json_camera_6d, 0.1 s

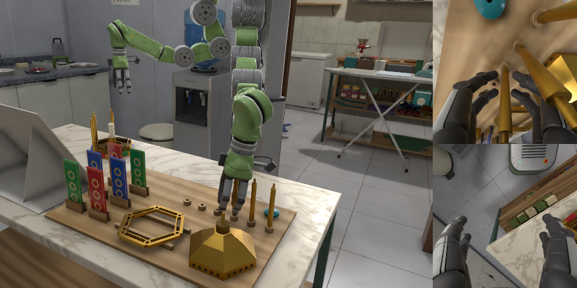R -441 -262 1541, -3 93 35, 43 33 -84, 126, tips 18 -74 147, 18 74 147, -18 74 147, -18 -74 147. L 30 153 840, -21 92 34, 3 36 -93, 23, tips 19 20 146, 18 -20 147, -18 -19 146, -18 19 146. Base. Camera 1315, 3 -94 -35
{"right": {"position": [-0.441, -0.262, 1.541], "rotation": [0.904, -0.125, 0.408, 0.426, 0.333, -0.841], "gripper": 0.126, "thumb": [0.018, -0.074, 0.147], "index": [0.018, 0.074, 0.147], "middle": [-0.018, 0.074, 0.147], "ring": [-0.018, -0.074, 0.147]}, "left": {"position": [0.030, 0.153, 0.840], "rotation": [0.978, 0.183, 0.099, 0.028, 0.357, -0.934], "gripper": 0.023, "thumb": [0.019, 0.020, 0.146], "index": [0.018, -0.020, 0.147], "middle": [-0.018, -0.019, 0.146], "ring": [-0.018, 0.019, 0.146]}, "base": [0.000, 0.000, 0.000]}

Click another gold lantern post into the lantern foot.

{"right": {"position": [-0.441, -0.262, 1.541], "rotation": [0.904, -0.124, 0.408, 0.426, 0.333, -0.841], "gripper": 0.126, "thumb": [0.018, -0.074, 0.147], "index": [0.018, 0.074, 0.147], "middle": [-0.018, 0.074, 0.147], "ring": [-0.018, -0.074, 0.147]}, "left": {"position": [0.030, 0.153, 0.840], "rotation": [0.978, 0.183, 0.099, 0.028, 0.357, -0.934], "gripper": 0.014, "thumb": [0.019, 0.016, 0.146], "index": [0.018, -0.014, 0.147], "middle": [-0.018, -0.015, 0.146], "ring": [-0.018, 0.015, 0.146]}, "base": [0.000, 0.000, 0.000]}
